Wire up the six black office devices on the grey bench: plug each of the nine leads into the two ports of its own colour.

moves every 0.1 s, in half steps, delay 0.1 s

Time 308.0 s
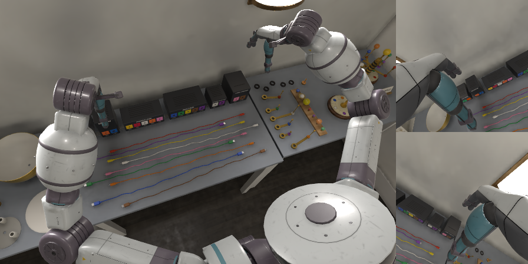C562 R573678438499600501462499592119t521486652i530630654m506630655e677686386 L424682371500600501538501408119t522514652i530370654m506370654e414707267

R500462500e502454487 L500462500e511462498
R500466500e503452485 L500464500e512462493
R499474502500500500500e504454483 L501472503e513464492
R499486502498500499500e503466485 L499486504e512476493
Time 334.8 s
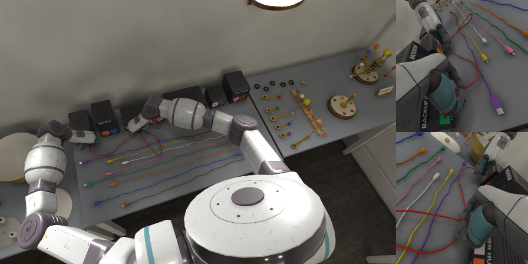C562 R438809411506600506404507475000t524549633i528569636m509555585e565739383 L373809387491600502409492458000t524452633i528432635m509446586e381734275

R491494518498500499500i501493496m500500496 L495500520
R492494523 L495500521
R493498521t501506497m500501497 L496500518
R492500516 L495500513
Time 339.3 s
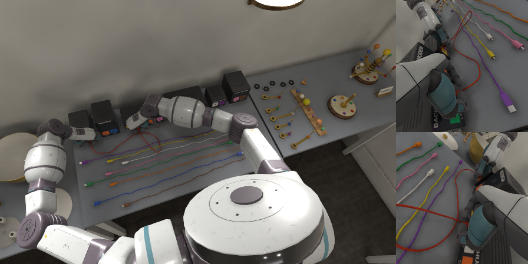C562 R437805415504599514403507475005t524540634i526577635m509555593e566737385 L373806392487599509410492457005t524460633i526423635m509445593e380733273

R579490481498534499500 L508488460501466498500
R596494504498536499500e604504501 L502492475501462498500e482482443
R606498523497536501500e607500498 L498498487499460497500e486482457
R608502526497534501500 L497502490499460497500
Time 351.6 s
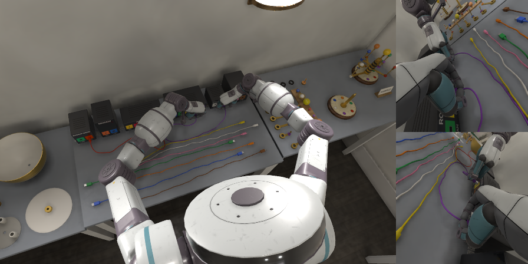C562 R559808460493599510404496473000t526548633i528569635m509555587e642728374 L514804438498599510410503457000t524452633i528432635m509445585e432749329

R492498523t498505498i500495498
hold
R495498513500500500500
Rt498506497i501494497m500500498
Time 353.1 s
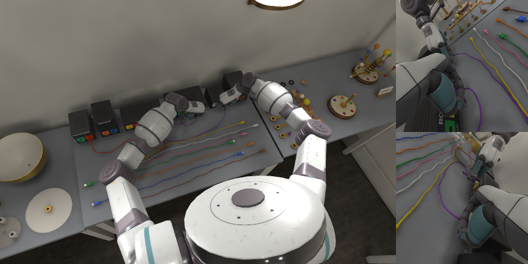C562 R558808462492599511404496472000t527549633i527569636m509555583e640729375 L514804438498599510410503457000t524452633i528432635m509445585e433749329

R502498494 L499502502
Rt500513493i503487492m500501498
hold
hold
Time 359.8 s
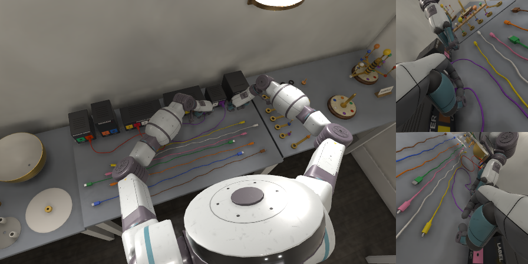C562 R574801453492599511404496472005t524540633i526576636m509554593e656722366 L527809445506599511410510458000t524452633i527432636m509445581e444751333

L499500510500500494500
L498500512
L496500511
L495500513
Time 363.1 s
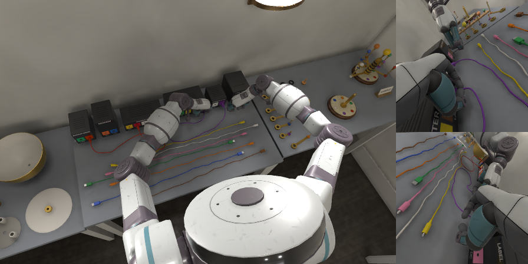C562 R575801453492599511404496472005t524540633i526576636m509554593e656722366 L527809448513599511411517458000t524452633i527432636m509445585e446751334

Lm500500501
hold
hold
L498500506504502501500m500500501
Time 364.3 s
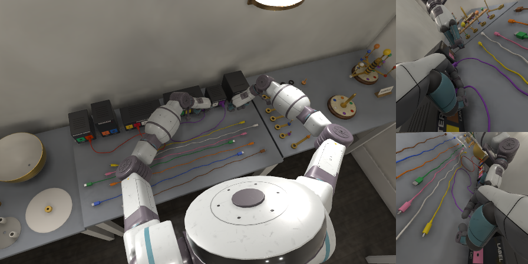C562 R575801453492599512404496472005t524540633i526576636m509554593e657722366 L527809451511598517409517462000t527453633i528432636m509445587e448751335

L490500516500500500500t498492497i501507496m500500498
hold
Lt499491496i502508495m500500498
L491500514
L493500508
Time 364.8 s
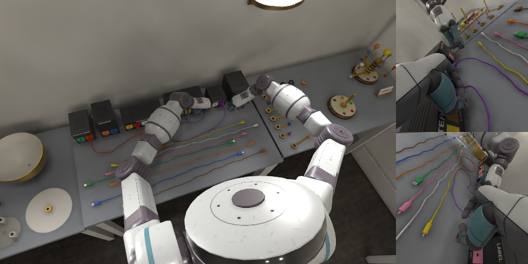C562 R575801453492599512404496472005t524540633i526576636m509554593e657722366 L526809451511598517409517462000t527452633i528432636m509445584e448751335

L496500501t499490495i501510494m500500498
L499500496
L501500492t499489495m500500498
hold
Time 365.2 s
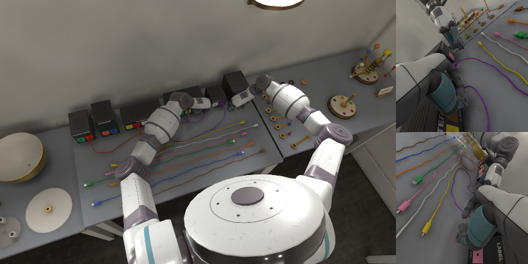C562 R574801454492599511404496472005t524540633i526576636m509554593e656722366 L526809450511598517409517462000t526452633i528432636m509445582e447751334

Lt500488494i502512493m500499498
hold
Lt502487493i503513492
R501500498500502500500 Lt502487493m500500499
R501500498500506500500 Lt501492495i502508494m500501502
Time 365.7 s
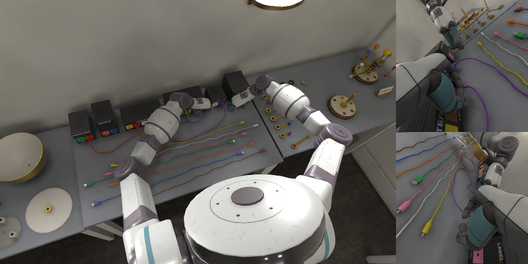C562 R574801453492599511404496472005t524540633i526576636m509554593e656722366 L526809450511598517409517462000t525451633i529432636m509444580e447751334

R503500497500510500500 L501500496t500501498i497499498m500501508
R506500496500514500500 Lt500508500i496492500m499502510
R506500494500518500500 L501496498t500509501i497491501m499501509
R506502494498522499500 L501484490500498500500t500508501i498492501m500500506
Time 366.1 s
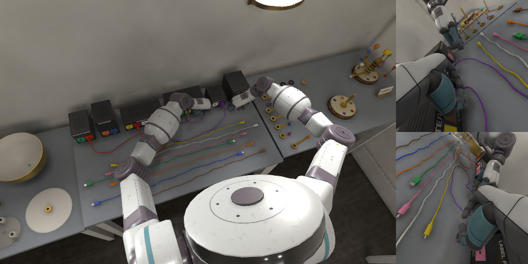C562 R575802453493599511402496480005t524540633i526576636m509554593e658722364 L527809450511598517409517462000t524455632i528429634m509446589e447752334

R505502491498526499500 L504472478500494500500t500503500i499497500m500499503
R508504490499528497500e528482482 L497468454497484501500e446504472
R508504490501530498500e528480482 L485474435495476502500
R508502490500530500500e528482482 L453486428495472502500
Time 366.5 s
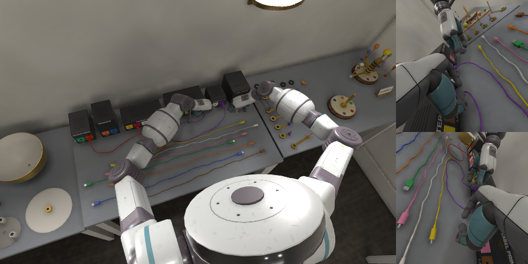C562 R577803451497599511400497499005t524540633i526576636m509554593e663720361 L526804443509598516412516455005t524460633i526423635m508446593e441752331

R508502490498530499500 L426494433495472502500
R507504492499530497500 L408502436493472502500
R506500494501530498500 L404498442493474502500
R508504490500528500500 L404502442495474502500
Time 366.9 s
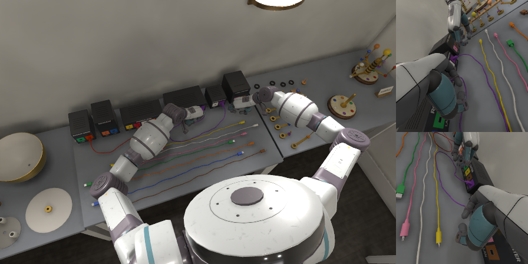C562 R578803449501599510402499521005t524540633i526576636m509554593e668716357 L511802429504599514423513437005t524460633i526423635m508446593e424756317

R508504490498528499500 L404502442495474502500
R509504493498530499500 L404502441494474504500
R509502493499530497500 L404500442494474504500
R508504490499530497500 L404502442495474502500
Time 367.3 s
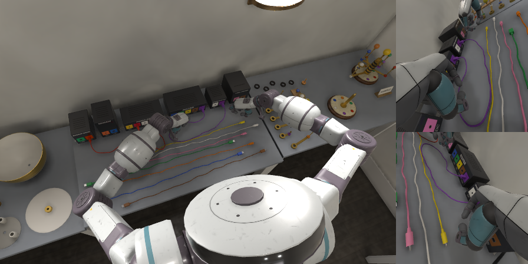C562 R581804448503600508409500541005t524540633i526576636m509554593e672713355 L491803417500599512436509424005t524460633i526423635m508446593e411757301

R507504492501530498500 L404502442495476502500e444486425
R509504493501530498500 L403502444494476504500e445480427
R507504492499528497500 L403500444494474504500
R510506491499530497500 L404504442493474502500
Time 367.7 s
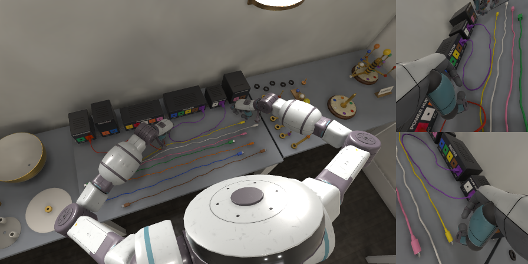C562 R582804446506600507420501559005t524540633i526576636m509554593e674712352 L471803405496600508451505413005t524460633i526423635m508446593e399755285

R507504492499530497500 L404502442495474502500
R509502493498530499500 L404502442495474502500
R507502492498530499500 L404502442494474504500
R509504493499530497500 L403500444494474504500
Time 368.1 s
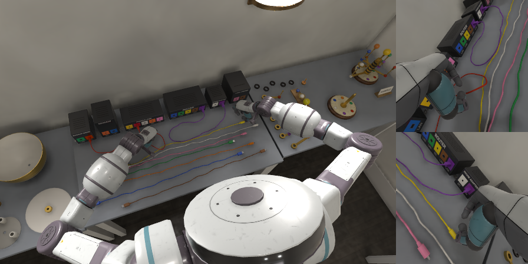C562 R584805444509600503434503575005t524540633i526576636m509554593e676712351 L451803393494600504468502405005t524460633i526423635m508446593e390751269

R507504492499530497500e501502498 L404500442494474504500
R509504493499530497500 L402502442495474502500
R509502493499528497500 L404502442495474502500e466454435
R507504492499526497500 L406506443494474504500
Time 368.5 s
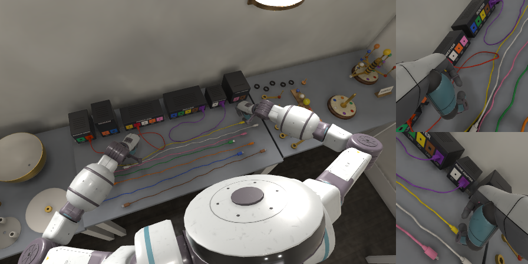C562 R586806442510599500451505587005t524540633i526576636m509554593e676713350 L430803381492600499486498401005t524460633i526423635m508446593e383744253

R506504494499524497500 L407508446494476504500
R506504496499520497500 L417514452495478502500
R504504495499516497500 L430520458495480502500
R503502497501514498500 L449520471497484503500
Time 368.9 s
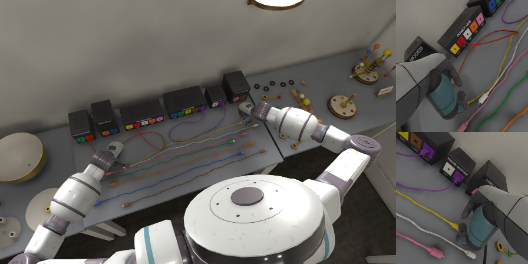C562 R587807441511599497466506594005t524540633i526576636m509554593e676714349 L412805369491599494503495400005t524460633i526423635m508446593e377735241

R503502499501512498500 L466516482497490501500
L484510490
R500500500 L495504496
L500500500
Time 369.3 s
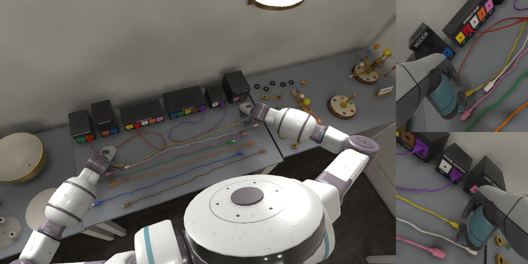C562 R588807440512599497473506596005t524540633i526576636m509554593e675715349 L406808366491599492509493401005t524460633i526423635m508446593e376733237

hold
R498502499 L502502501
R491512497 L508512501
R483526494 L515526501499502502500
R481536493499500502500 L517536500
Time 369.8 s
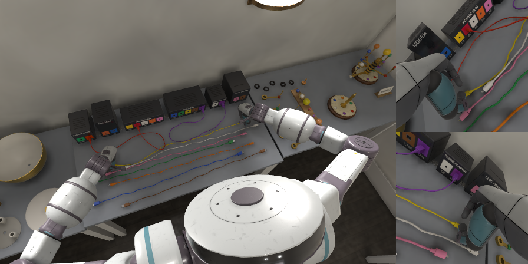C562 R587809440512599497472506596005t524540633i526576636m509554593e675716350 L407809366490599492509493401005t524460633i526423635m508446593e377734237

R485540495 L515540501500502500500
R492536497 L509536499
R499528497 L503530499
R500516500500500500500 L498514499
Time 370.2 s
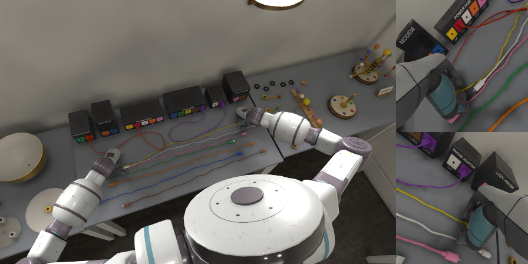C562 R584816439511599496473507596005t524540633i526576636m509554593e672721350 L410817366490599492508493401005t524460633i526423635m508446593e379738238

Li500500501
R501508498
Ri500501501
Rt500502500i500499501 Lt500498500
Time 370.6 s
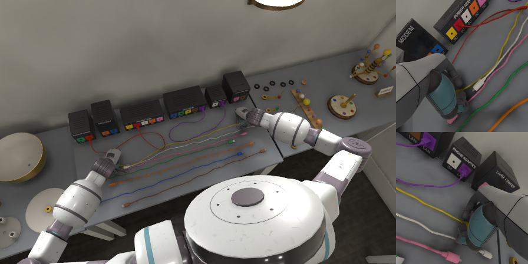C562 R584817439511599497473506596004t524540633i527575635m509554593e672721350 L409818366490599493508493401005t524460633i527424634m508446593e380739238

Rt500505500i500496501 Lt500495500i500504501
hold
Rt500504500i500496501 Lt500496500
Rt500504500i500496501 Lt500497501i501504501
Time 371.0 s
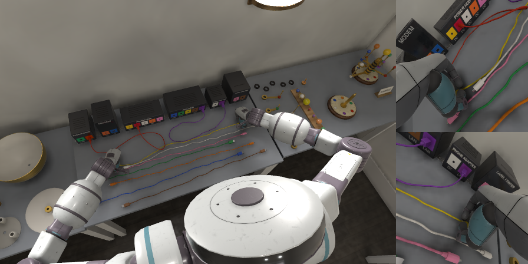C562 R584817439511599497473506596000t524544633i527572635m509554593e672721350 L409818366490599493508494401000t524456633i527427635m508446593e379739237

Ri500496501 Lt500502501i501504501
Rt500504500i500496501 Lt500503500
Rt500499499i500500501 Li500504501
Rt501502498i501497499m500500498 Lt500499499i499500500
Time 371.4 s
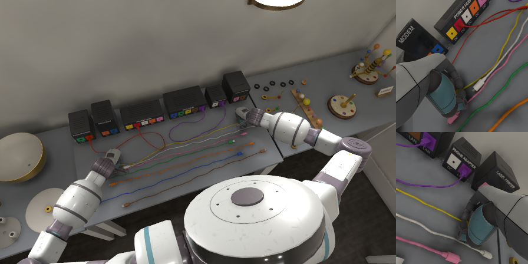C562 R584816439511599497473506596000t524547634i527569636m509554593e672721350 L409818366490599493508494401000t524457633i528431635m508446593e379739237

Rt501504498i501496498m500500497 Lt500495498i500502499m500500499
Rm500500496 Lt501490496i501506496m500500496
Rm500500497 Lt502487495i502510495
Rt500504498i500496498m500500497 Li502509496m500500496
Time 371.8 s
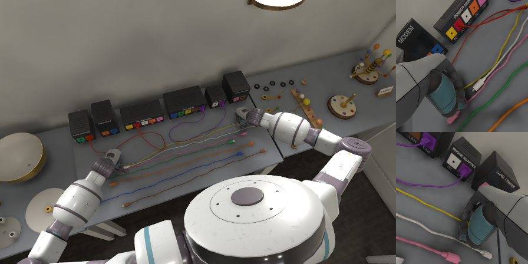C562 R584817439511599497473506596000t524548633i528569635m509554590e672722350 L409818366490599493508493401000t524453632i528433634m508445590e379739237

Rt500505498i500495498m500500497 Lm500500496
Ri501494498 Lt501493497i501507497m500500496
L501506498t500496498i500505498m500500496
Rt501506497i501493497m500500498 Lt500499500i500503500
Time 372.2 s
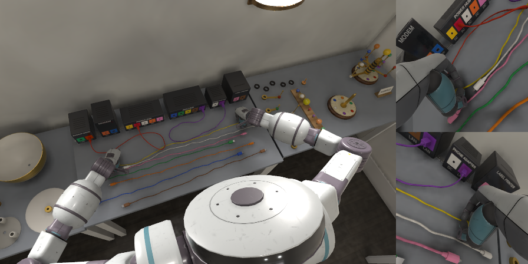C562 R584817439511599497473506596000t524548633i527569635m509554587e672721350 L409818366490599493508493401000t525452632i528432635m508445586e379739237

R499506497 L500504500i500503499m500500501
R494490498498496499500 L499492502499502502500
R486472497498490499500t501507497i501492496m500500498e502482507 L502476507500506500500m500500503
R470450500500482500500t501506497i501493496e503474510 L502456513501512498500t501497499
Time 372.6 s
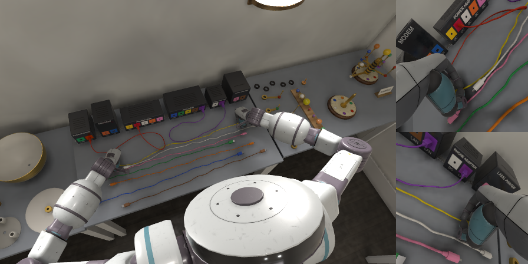C562 R583816439511599496471507595000t524548632i527568635m509554585e672721350 L410817366490599493507493400000t524453633i528433635m509446586e379739237

R458444498499474502500t501504499i501496498 L504446518501518498500
R446464496499468502500t501502499i501497498 L508460524501524498500m500500499
R440484496497464501500m500500501 L510476531501528496500
R436498496497460501500t501503499 L511490536501530496500
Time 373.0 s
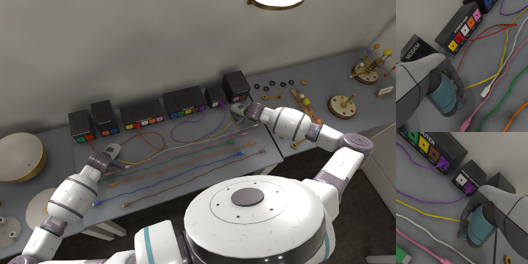C562 R574806438511599499453506588000t524548633i528568635m509554583e672717353 L411807370490599495493494400000t524453633i528433635m509446586e377734240

R437498499498460499500i500496498 L511496536501532496500m500500499
R437498497500462500500t501504499m500500499 L513498534501532496500e498494535
R436496496497462501500t501505498i501495497 L511496534501532496500
R436496496497460501500i501494497 L511496534501532496500m500500501
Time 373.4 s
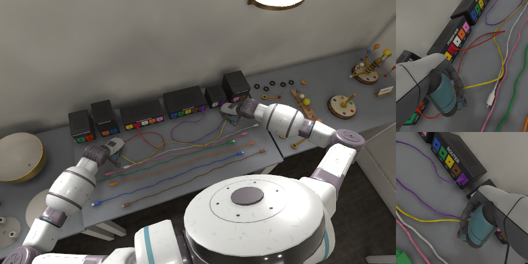C562 R561806438511599501430507571000t524548633i527568636m509555584e666720358 L413806378491600498470495405000t524453633i528433635m509446585e377734246

R436500496497460501500t501506497m500501498 L511500534501532496500
R436500496497462501500i501493496 L511500536501532496500m500500502
R437496497497462501500t501507497e460504535 L509498535501532496500
R437496497497462501500i501492496 L511498534501532496500
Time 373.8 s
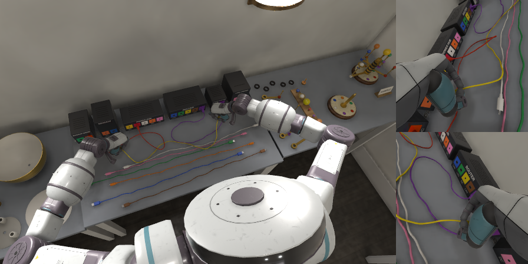C562 R547805437510599503413508549000t524549633i527568636m509555582e659722364 L415806385493600501449497414000t524453633i528433635m509446587e377734254

R437498497499460502500t502508496i502491495 L511498534501532496500
R436498496499460502500 L513496536501532496500
R437498497497462501500t502509495i502490494 L511496536501532496500
R437496497497462501500t502510495 L511498536501532498500
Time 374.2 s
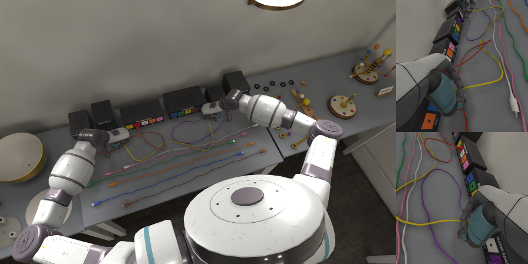C562 R534804437508600505403507523000t524549633i528568636m509555582e649723371 L418805393496600503431499428000t524453633i528433635m509446587e380736264

R436496496498462499500 L511496536501532498500
R436498496498462499500t502511495i503489494m500500499 L513500534501532496500
R437500497498462499500e434510532 L513502534501530496500
R442508503499466502500t502512494i502488493e435510528 L516514533501524498500
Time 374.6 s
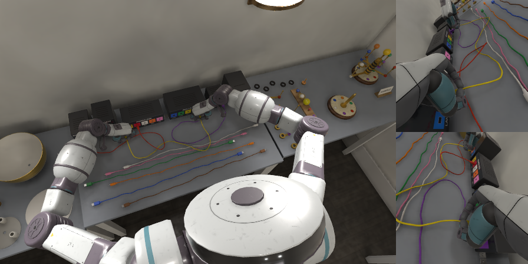C562 R521804436507600506400507495000t524549633i529568636m509556581e637727377 L421805400499600505416502446000t524453633i528433635m509446587e384739275

R447520505499472502500t502513493i500487492m500500499 L518522534500518500500
R460528505498480499500 L517526525500514500500
R470524506500486500500 L512520519502508501500
R485512505500492500500t503512494i503487493m500500498 L507510511502504501500
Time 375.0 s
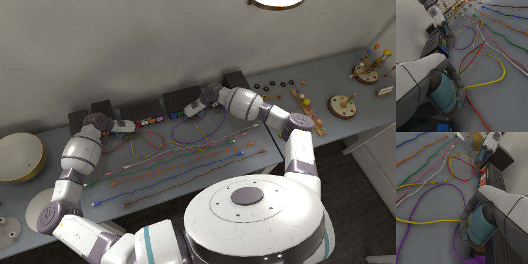C562 R511808437505600506403506477000t523549633i527568636m509556580e624730382 L424809406501600505410503457000t524453633i528433635m509446587e389742285

Rt503510495i502489494 Lm500500499
Rt502506497i500493496
L501498498m500500498
Rt503507497
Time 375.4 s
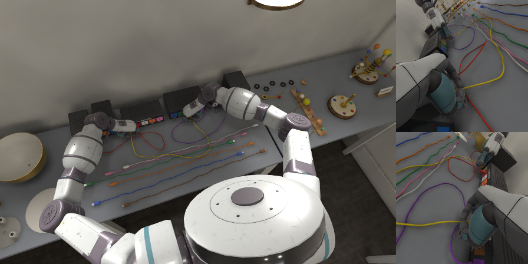C562 R510809437505600506403506475000t522549633i528567636m509556578e621730383 L425810407501600506409503458000t524453633i528433635m509446586e391743287

hold
hold
hold
hold
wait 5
